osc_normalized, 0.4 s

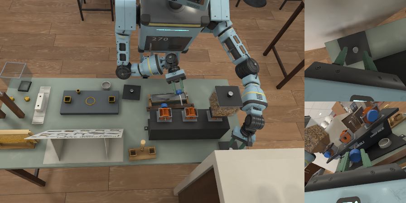R 386 54 168, 98 12 -15, 3 -89 -45, 32. L 688 354 72, 28 -16 -95, -50 -87 0, 47. Base. Camera 1058 -223 1210, -50 10 -86, 5 100 8

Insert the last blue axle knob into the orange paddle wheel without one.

[0.128, 0.212, 0.091, 0.071, -0.199, -0.178, 1.00, 0.000, 0.000, 0.000, 0.000, 0.000, 0.000, 0.15, 0.000, 0.000, 0.000]
